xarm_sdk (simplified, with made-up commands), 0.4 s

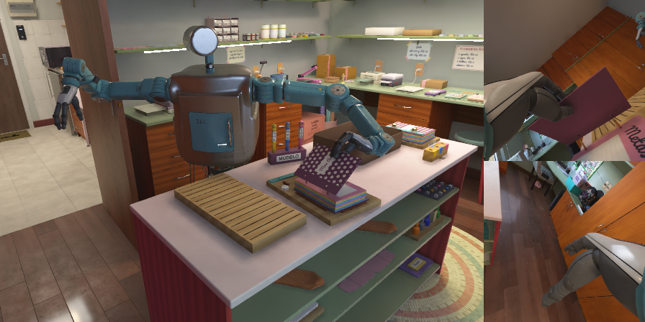R 432 -477 1049, 0 0 -100, 100 0 0, 96, tips 15 -12 123, 21 106 124, 4 106 125. L 478 514 967, 58 -67 -47, -32 34 -88, 0, tips 15 -40 124, 22 -52 125, 4 -53 125. Base. Camera 1562 395 1385, -91 -17 -38, -17 99 -3
right.set_servo_cartesian([432.0, -476.9, 1048.8, -180.0, 0.1, 90.1])
right.set_gripper_position(850)
right.move_thumb(15.0, -12.0, 123.1)
right.move_index(21.2, 105.6, 124.3)
right.move_middle(4.0, 106.3, 125.3)
left.set_servo_cartesian([478.2, 514.2, 966.5, -117.8, -0.8, -138.4])
left.set_gripper_position(0)
left.move_thumb(15.2, -39.5, 123.8)
left.move_index(22.0, -51.7, 125.5)
left.move_middle(4.1, -53.4, 125.1)
base.move(0.0, 0.0, 0.0)

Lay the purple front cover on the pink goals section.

right.set_servo_cartesian([431.9, -476.9, 1048.8, -180.0, 0.1, 90.1])
left.set_servo_cartesian([473.9, 520.6, 952.6, -118.3, -2.5, -137.2])
left.move_thumb(17.0, -52.5, 118.9)
left.move_index(20.5, -42.7, 121.6)
left.move_middle(4.4, -48.7, 122.9)
